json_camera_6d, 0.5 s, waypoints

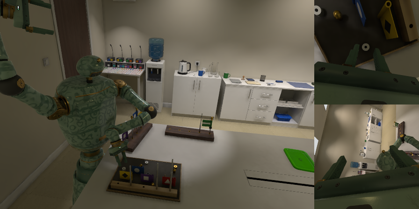R -451 -358 796, 75 -3 66, 16 98 -14, 110. L -221 372 1221, 28 95 12, -66 28 -70, 37. Base. Camera 901, 3 -92 -40
{"right": {"position": [-0.451, -0.358, 0.796], "rotation": [0.638, -0.207, -0.742, 0.159, 0.978, -0.136], "gripper": 0.110}, "left": {"position": [-0.221, 0.372, 1.221], "rotation": [0.697, -0.113, -0.708, -0.662, 0.279, -0.696], "gripper": 0.037}, "base": [0.000, 0.000, 0.000]}

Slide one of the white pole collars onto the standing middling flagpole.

{"right": {"position": [-0.451, -0.358, 0.796], "rotation": [0.638, -0.207, -0.741, 0.159, 0.978, -0.136], "gripper": 0.110}, "left": {"position": [-0.214, 0.412, 1.231], "rotation": [0.697, -0.112, -0.708, -0.662, 0.279, -0.696], "gripper": 0.037}, "base": [0.000, 0.000, 0.000]}
